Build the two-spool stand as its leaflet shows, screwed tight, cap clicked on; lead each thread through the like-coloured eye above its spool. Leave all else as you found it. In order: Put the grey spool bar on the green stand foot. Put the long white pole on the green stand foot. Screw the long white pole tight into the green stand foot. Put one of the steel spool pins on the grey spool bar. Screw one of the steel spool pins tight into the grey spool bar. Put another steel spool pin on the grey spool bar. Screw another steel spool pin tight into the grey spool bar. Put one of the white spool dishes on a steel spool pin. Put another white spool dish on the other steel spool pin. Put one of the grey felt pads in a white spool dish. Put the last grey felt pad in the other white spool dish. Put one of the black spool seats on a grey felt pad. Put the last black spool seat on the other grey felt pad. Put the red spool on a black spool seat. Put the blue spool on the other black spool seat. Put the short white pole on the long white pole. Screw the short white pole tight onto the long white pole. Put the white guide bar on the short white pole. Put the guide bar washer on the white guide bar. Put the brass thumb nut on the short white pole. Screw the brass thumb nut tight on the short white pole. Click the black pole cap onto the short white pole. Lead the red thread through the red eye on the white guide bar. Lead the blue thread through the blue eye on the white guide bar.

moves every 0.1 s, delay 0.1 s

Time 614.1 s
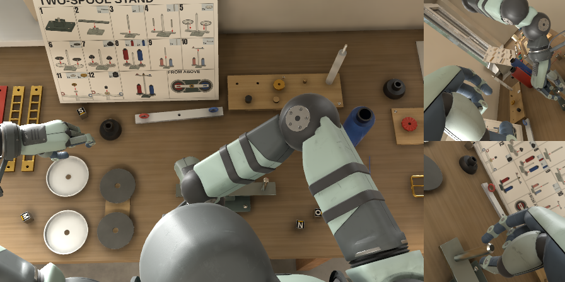C570 R483767322500600500463501593004t504528605i522550605m506538558r491533552e535672319 L434715325541591511412542479028t513489590i513433591m505464562r492466555e399630278

Rt511512498i495487496
Rt512508499i495490497
hold
Rt511508498
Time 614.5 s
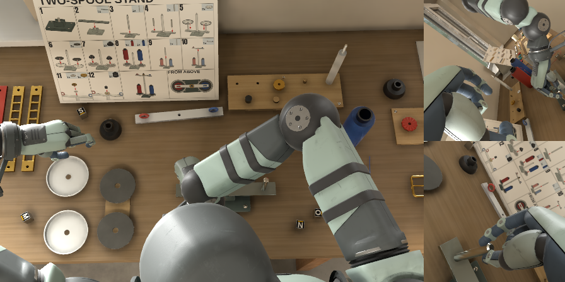C570 R483767322500600500463501593000t506534605i521545605m506538558r491533552e535672319 L434715325541591511412542479028t513489590i513433591m505464562r492466555e399630278

Rt511509497i497491496
Rt511510496i497490495
Rt510512495i497489494
hold
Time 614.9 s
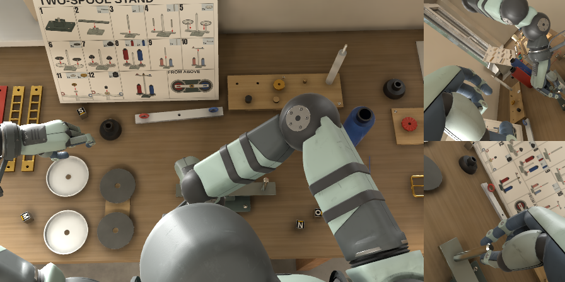C570 R483767322500600500463501593000t508531605i518547605m506538558r491533552e535672319 L434715325541591511412542479028t513489590i513433591m505464562r492466555e399630278

Rt509514495
Rt508514494
Rt505499500i498501501
Rt505497500i498504500
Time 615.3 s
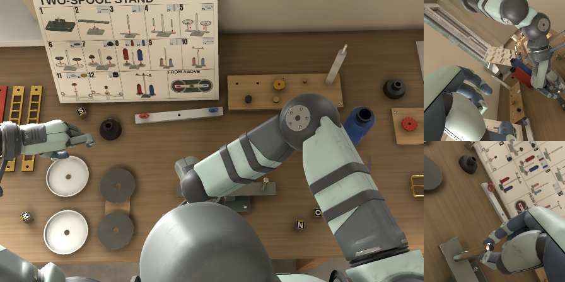C570 R483767322500600500463501593000t509531604i515548605m506538558r491533552e535672319 L434715325541591511412542479028t513489590i513433591m505464562r492466555e399630278

Rt505495500i498506500
Rt502496500
Rt496498500i504502500
Rt491502500i509498500
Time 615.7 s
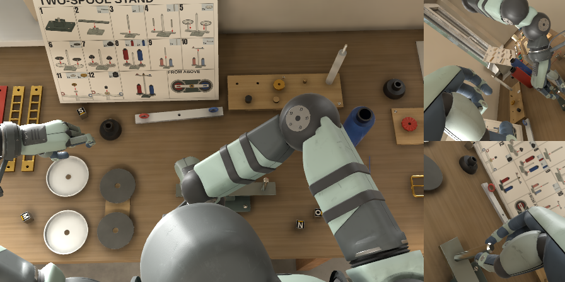C570 R483767322500600500463501593007t513526604i513553605m506538558r491533552e535672319 L434715325541591511412542479028t513489590i513433591m505464562r492466555e399630278

Rt489505500i510495500
Rt493507500i507494500
Rt500509499i500492498
Rt508512498i495488496
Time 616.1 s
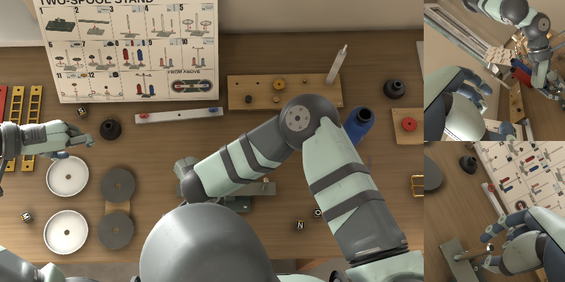C570 R483767322500600500463501593002t503529605i523549605m506538558r491533552e535672319 L434715325541591511412542479028t513489590i513433591m505464562r492466555e399630278

Rt511513497i494487495
Rt512507499i496491498
Ri496492497
Rt511508498
